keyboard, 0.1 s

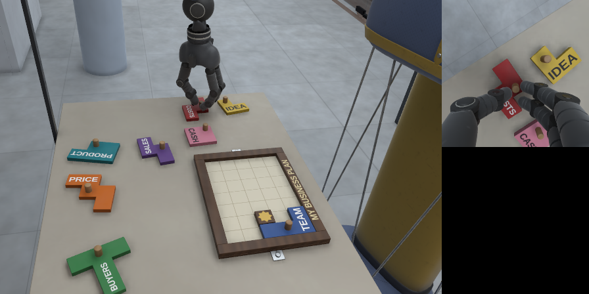R -22 582 974, 5 100 1, 92 -4 -39, 12, tips 0 -17 177, 15 18 178, -15 16 178. Camera 620, 4 61 79, 100 -6 0

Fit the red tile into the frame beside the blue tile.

> f1 x8 thumb 0 1 0 index 0 -1 0 middle 0 -1 0
